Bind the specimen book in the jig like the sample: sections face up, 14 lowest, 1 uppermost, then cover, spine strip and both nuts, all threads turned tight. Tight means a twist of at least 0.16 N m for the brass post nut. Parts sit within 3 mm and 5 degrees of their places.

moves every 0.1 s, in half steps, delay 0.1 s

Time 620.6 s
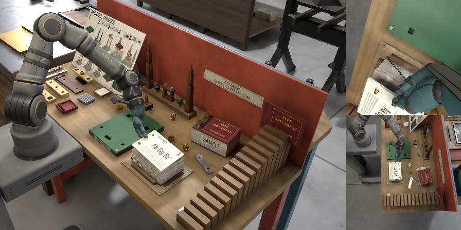C537 R488701482543515411498599516000t514533605i518544605m506544605e413616513

hold
hold
hold
Rt503527486i498483491m499491494
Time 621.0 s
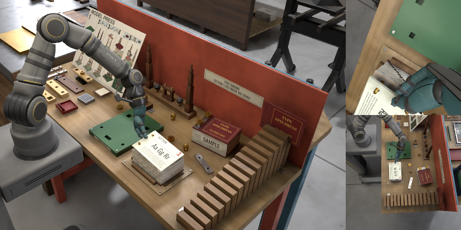C537 R488702482541521411489598518000t514533605i518544605m506543605e416615511

Rt501510497i499494498m499497499
Rt500499500i501500500m500501500
Rt500499500i501501500m500502500
R501502498t500499500i500502500m500503500
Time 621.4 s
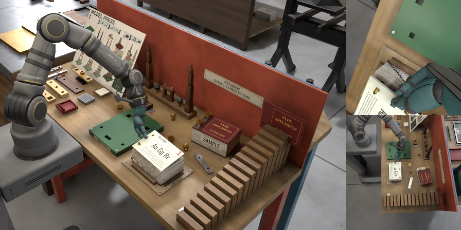C537 R488702482541521411489598518000t515531605i518545606m506543605e416615511

Rt500499499i500502499m500504500
Rt499497499i500505500m500507501
Rm499510502
Rt498499499i499503500m499512502
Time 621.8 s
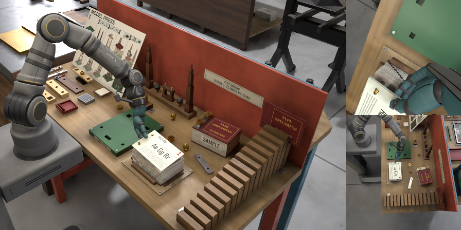C537 R488702482541521411489598518004t514528605i519547605m506543603e416615511

Rm497513503
Rt499501500m497514504
R502504501m497514504
R497502503
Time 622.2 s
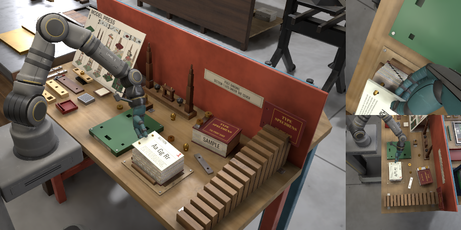C537 R487702482541521411489598518009t513527604i518550605m504548603e416615511

R491496511501500498500t500501500m498512504
R487486515502500494500m498511504
R490460515509500486500
R503436513514500477500m501500501
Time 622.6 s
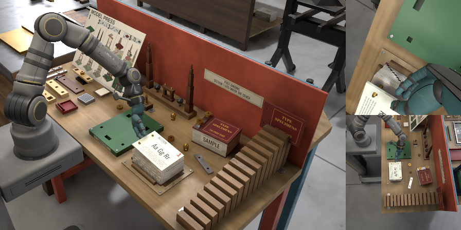C537 R486701484541522412490598519013t513528604i518550605m502558606e414614510

R533432507520500470500m502492499
R566446505522500464500m502490498
R597466505522498461500
R613480505522498461500
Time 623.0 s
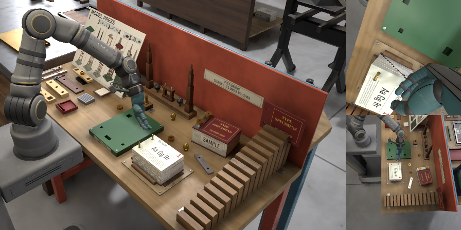C537 R490690486545524414506595530011t513528604i518550605m503554606e409608503

R623486506521498460500
R625488506522498461500
R627488507521498460500
R625490506522498461500
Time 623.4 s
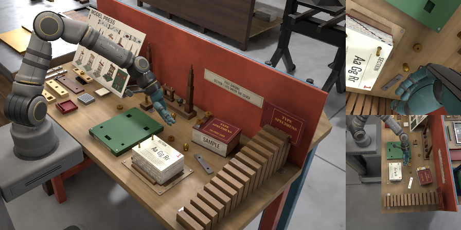C537 R511687487551524418528586542009t513528604i518550605m503551606e415613507

R625490506522498458500
R623490506523498460500
R619490508523496460500
R612490510526496462500
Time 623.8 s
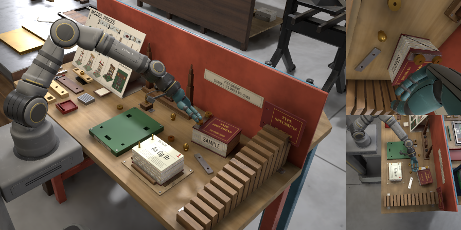C537 R534685488557521421548570553009t513528604i518550605m503551606e426621512

R603490513528494463500
R597490515529494465500
R591488516528492466500
R591488516529492465500
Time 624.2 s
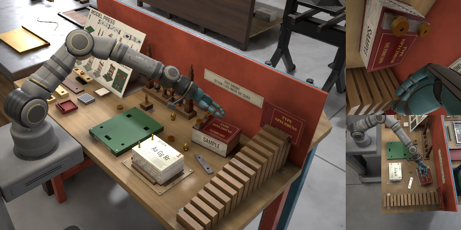C537 R553682491563520425560548564009t513528604i518550605m503551606e436631513

R591488516531494466500
R592490514531494466500
R589490512530494467500
R584492508526494469500
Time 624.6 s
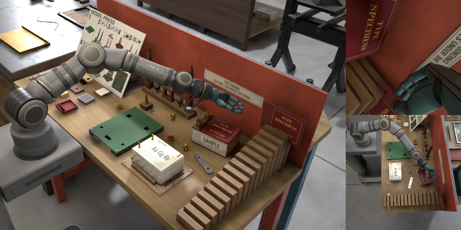C537 R570680493570520431565521573009t513528604i518550605m503551606e445643511

R573496496519494477500
R561502486513496485500
R546504476
R532504474503498497500
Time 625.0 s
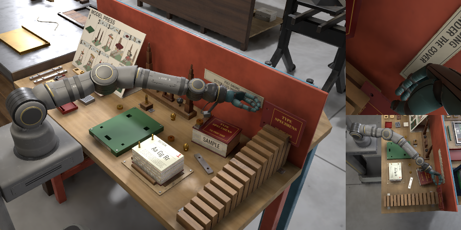C537 R584678494574517436565502576009t513528604i518550605m503551606e454658502

R518500479
R510498485
hold
R503500497
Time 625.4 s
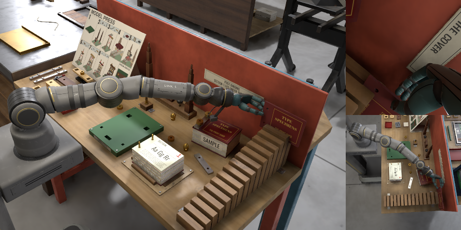C537 R588679490575517436565500576009t513528604i518550605m503551606e458662492

hold
hold
hold
Rt500502500i500498500m500497500
Rt500504500i500496500m500494500
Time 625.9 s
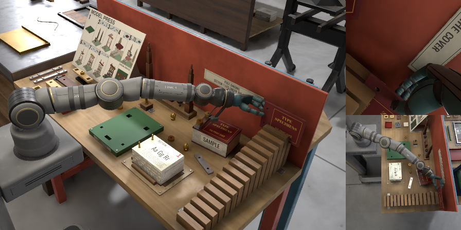C537 R588679489575517436564500576009t513528604i518550605m503551606e459663491

Ri500495500
Rt500504500i500495500m500494499
Rt500499500i500495500m500497499
Rt501512496i499493497m501496498
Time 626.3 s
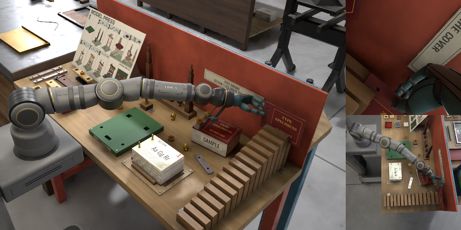C537 R588679489575517436564500576002t513531605i518546606m503545606e459663491

Rt503525488i499485492m501492496
Rt505535480i498480488m501489494
R500496500t505532481i500480488
R499486502t505532481i501479488m500488493
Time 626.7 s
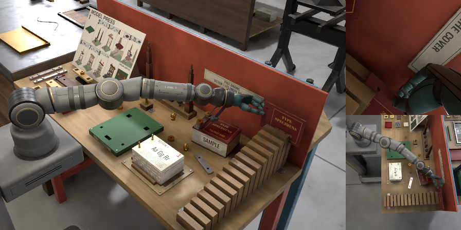C537 R588679489575517436565500576000t513533604i515544605m504544605e459663491

R496470505
R492444509t504531482
R486420514
R477402525496500505500
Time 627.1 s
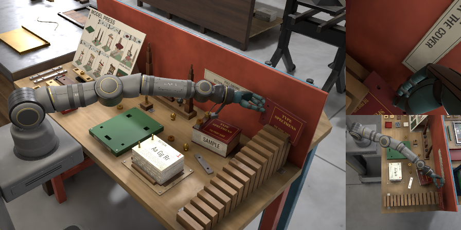C537 R588674490575517436564500576000t513534604i517544605m504544605e458659492

R466398534491500511500
R451412537482502519500
R439438532474502525500
R423474517467504527500
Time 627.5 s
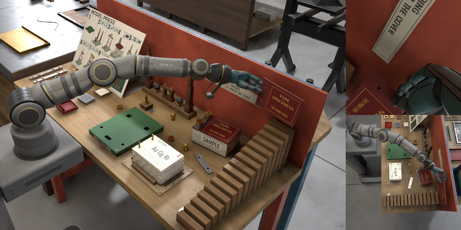C537 R582657495574518435564507576000t513534604i517544605m503544605e454644496

R415504502466504529500
R408522488466506529500
R406530484466506529500e432446537
R408532483464506530500e436458536
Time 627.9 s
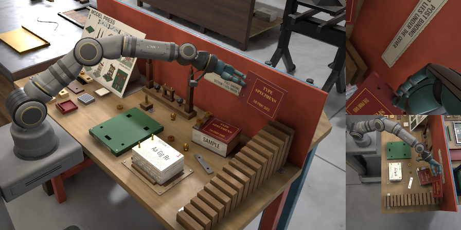C537 R568655497570516430562534571000t513534604i517544605m503544605e442629502

R408532483464506530500
R409530481464508530500
R407530480464508527500
R408532483464506527500
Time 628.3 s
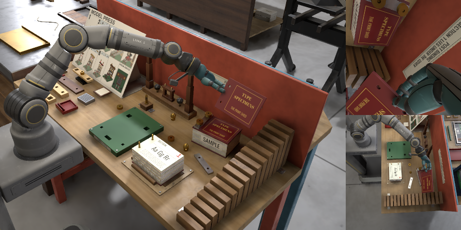C537 R551661494565513425555559559000t513533604i517544605m503544605e431622508

R406532482464506530500
R403536482466506531500
R400538479469506534500
R396542478471504535500
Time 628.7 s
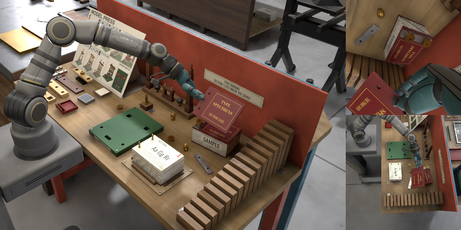C537 R533667491561508422544580542000t513533604i517544605m503544605e421617511

R394544477472504537500
R394546477472502537500
R394546477474504538500
R393546478474504538500
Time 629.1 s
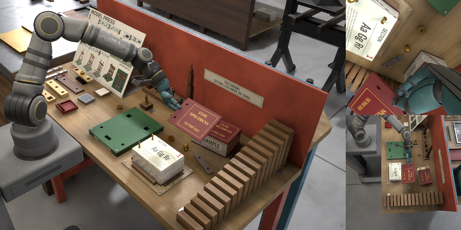C537 R514675487559507420524594526000t513533604i517544605m503544605e413613509

R396546478475504536500
R404550480476504532500
R419554482478504529500
R443560487486504520500
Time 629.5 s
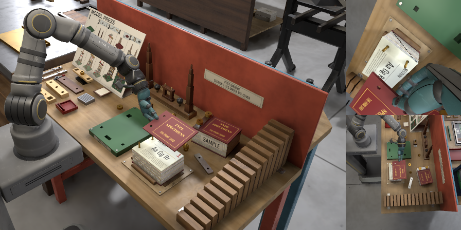C537 R495684484557507418502599510000t513533604i517544605m503544605e407610507

R471562491493502512500
R491550495t503531482m501489494
R498534499
R500516500
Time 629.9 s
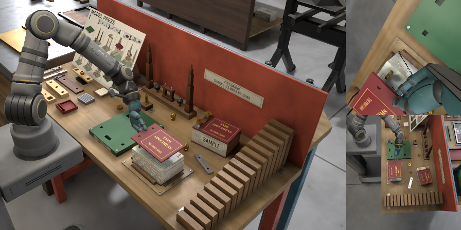C537 R487696482556507417493600503000t513533604i517544605m502543605e408614513

hold
R503500500
hold
hold
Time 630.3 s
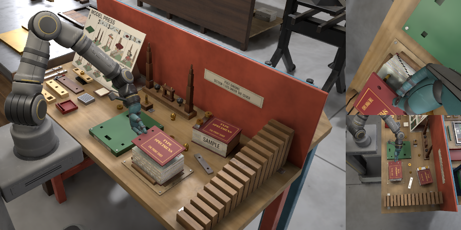C537 R487697482555507417493600503000t513533604i517544605m501543605e409615513

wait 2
R500502500496502502500
R500506500491504505500
R498510499489504507500
R500514497492504506500t502532482
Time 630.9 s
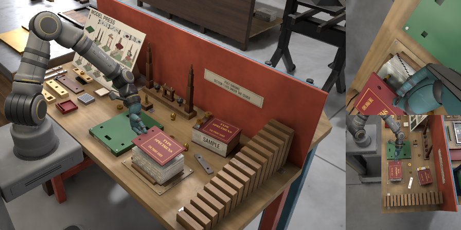C537 R487697482555506416492600501000t513533604i517544605m501543605e409616514

R501516498495502503500e506518518
R501516498e504518517
R500512500e501512511
Re502504504
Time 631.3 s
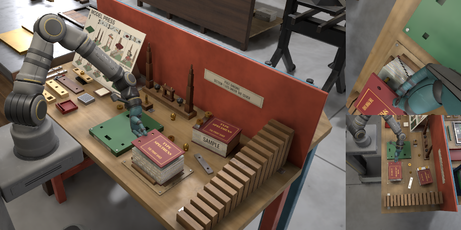C537 R487700482553503415489599497000t512533604i517544605m501542604e411619518

Rt503533481m503492496
hold
hold
R503500497505500507500
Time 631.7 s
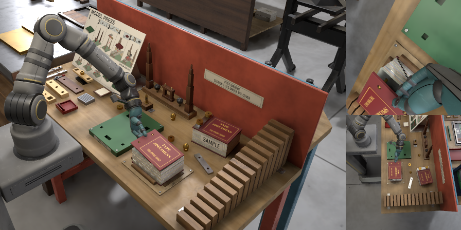C537 R487701482553504415489599497000t513532604i517543604m505543605e411619518

R503502497511500512500
R503504497517500520500t502533480i499481489m498491495
R503504497520500522500
R504504498520500522500
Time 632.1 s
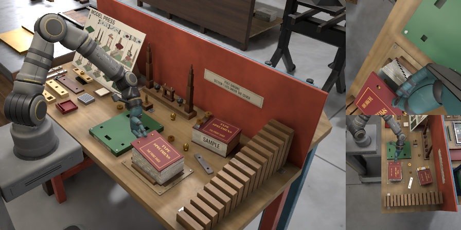C537 R487701482552512416483598503000t513532604i517543604m505542605e413617514

R505504497519500518500
hold
hold
hold
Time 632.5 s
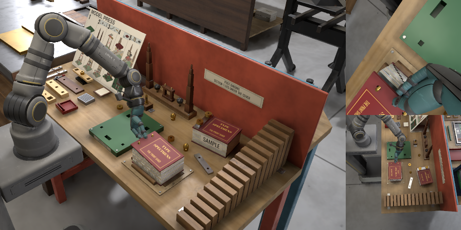C537 R487702482550527418472595514000t513533604i517544605m503542605e416613508

Rt500525488i499484492m501494497
Rt500509497i500494498m500498499
R503502497500500503500t500499500i499500500m500501500
R503502497i499501500m500502500
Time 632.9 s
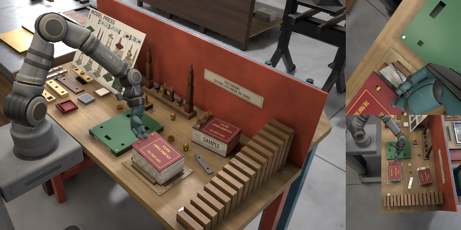C537 R487702482550528418471595514000t514531604i517545605m503542605e416613508

Rt500499499i499502499m500503500
Rt500499499i500503499m500504500
Rt499496500i500506500m499510501
Rt499489500i501512501m500517501
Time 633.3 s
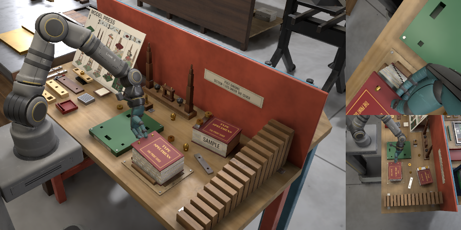C537 R487702482550528418470594514003t514529604i517547604m503543603e416613508

Rt499483500i501515501m500524501
Rt500490500i501516501m500525502
Ri501516501m501524502
Ri501517501m501524503
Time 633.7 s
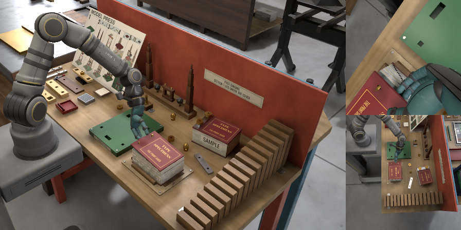C537 R487701482550528418471595514026t513515604i517555604m504553600e416613507

R503508497500500500500i501517501m501525504
Ri501517502m500526505
Ri500518502m500526505
R500512500i500519502m500528505
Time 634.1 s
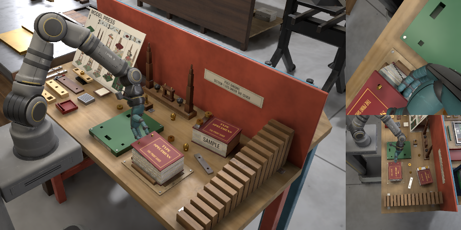C537 R487701482550528418471595515029t513515604i518558604m504556601e416613507

R499512502i500519501m499529504
R494512508i500519501m499530504
R492506509i500513501m499523504
R486484517i500492500m500489500
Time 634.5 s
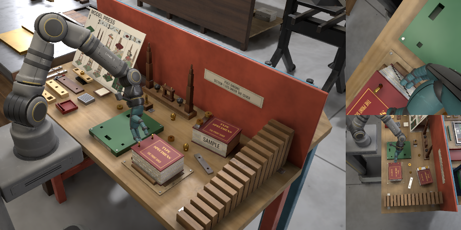C537 R486702483550528418471595515051t513515604i518576605m503583606e416613507

R481464520i500487500m500480499
R482440519i500489500m500482499
R485426518
R488430514i500498500
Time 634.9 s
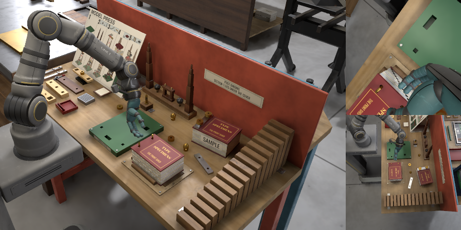C537 R483695486550528418471595514036t513515604i518564606m503565605e412610505

R492446509
R496470505
hold
hold
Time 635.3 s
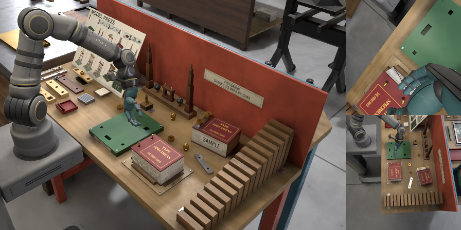C537 R481686488550528418471595515035t513516604i518563606m503563606e408606498

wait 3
Rt500500501i500501500m500499499
Rt500494501i499508501m500492496
Rt499485502i497517501m501481483
Rt500478499i496520499m502476467
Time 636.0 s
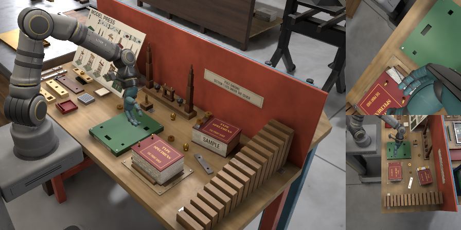C537 R481686488550528418471595514036t513514605i518565606m503560604e408606498

Rt500480498i496518497m502483464
Rm501494477
hold
Rm500500496
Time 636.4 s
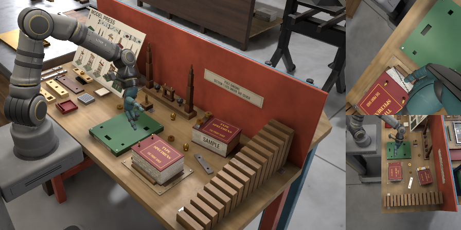C537 R481686488550528418471595514058t513491604i513588604m505537566e408606498

hold
R510500498503502500500t500508500i500495501
R521500494507506498500t500512497i500490499
R535500490515516494500t500515490i500489495
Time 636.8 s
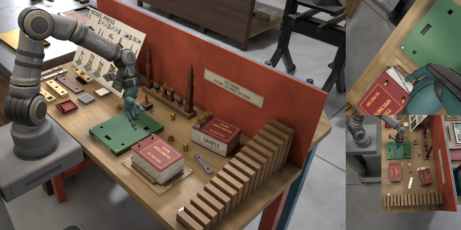C537 R483686488549529418471594516050t513497603i513583605m505537562e409606498

R546500486526528493500t500513487i500488488
R551500483536538491500t500511490i500489488
R551500483543544489500t500510495i500490492
R547500482547548487500t500501500i500499500
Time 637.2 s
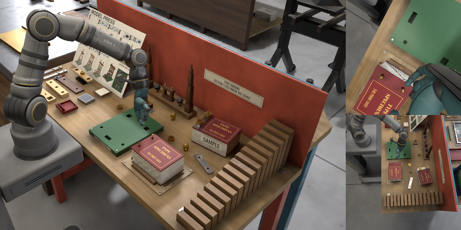C537 R489687485536541416480591536029t513511592i513569593m505537562e413607499

R545500480550548487500t500509498i501491497m500500498
R545500480550548487500t500502499i500498499m500499500
R545500480548548486500t501508498i502491497m500500499
R542502481547548487500t500497500i500500501m500500501
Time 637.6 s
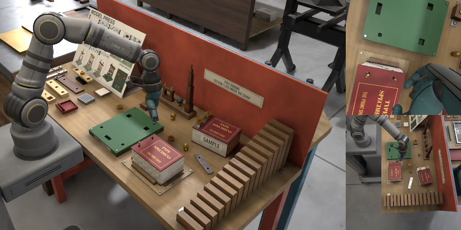C537 R497688482515563424502576564019t513517590i514563591m505536562e419608495

R542502478549548489500t500499500i500497500
R542502478549548489500t500497500i499503501
R545502477548548486500t500499500
R550510477547550484500e534514479
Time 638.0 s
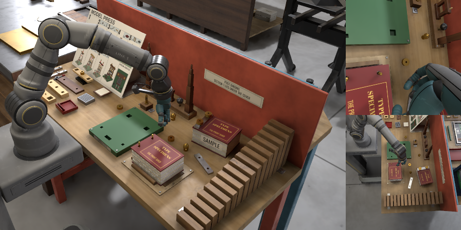C537 R504689479500583444530553579020t513516590i514561591m505537562e425609491

R562522476544552485500
R577538476541554485500
R590552476538556485500
R600562474535556483500
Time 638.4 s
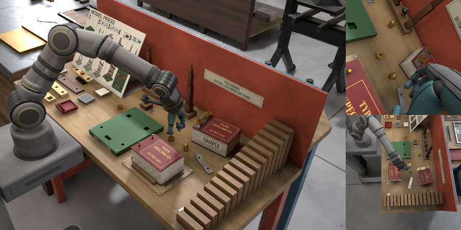C537 R515693476494595470560528575021t513516590i514563591m505537562e432613487

R603566474534558484500
R597566477531554484500
R583568481528548485500
R560570487520534488500
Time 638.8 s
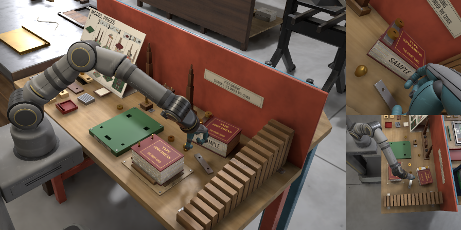C537 R533705472496600492584508554021t513516590i514563591m505537562e445624482

R535570493512520492500
R514562499505508497500
R504548501
R500532503
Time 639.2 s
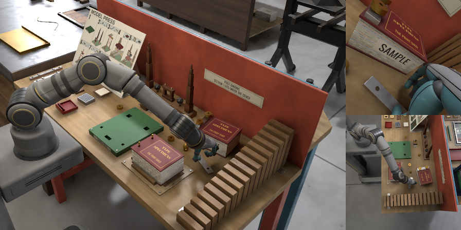C537 R540717470500600500590500543021t513516590i514563591m505537562e452633479

hold
hold
hold
hold
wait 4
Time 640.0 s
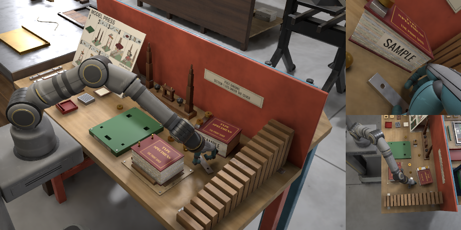C537 R540720471500600500590500543021t513516590i514563591m505537562e453634478

R499508502
R497518503500502500500
R497526503
R497524503
R499516502
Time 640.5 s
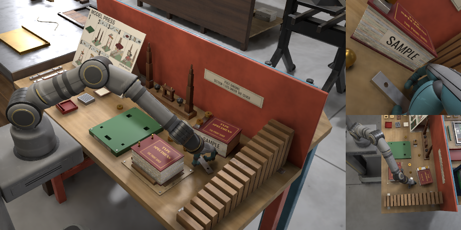C537 R539723471500600500591500542021t513516590i514563591m505537562e453635478

hold
hold
Rt500503500i500497500
Rt501505500i501495500
hold
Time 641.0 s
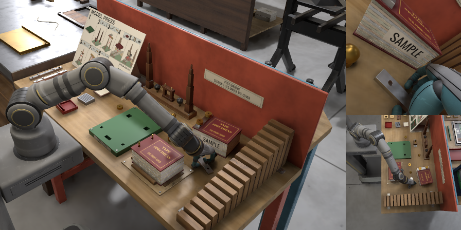C537 R539725471500600500591500542020t513516590i514563591m505537562e454636478

Ri501496500
Rt500502500i500496500
Ri500496501
Rt500502500i500496501
